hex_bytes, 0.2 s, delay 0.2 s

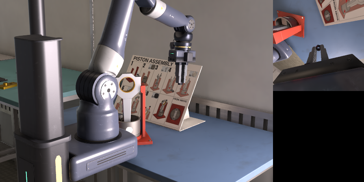R 178 387 1697, -5 99 -13, 77 12 63, 16. Base. Camera 624, 0 25 97, 100 0 0

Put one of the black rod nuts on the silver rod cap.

98C6016F4780812512FFF800800800
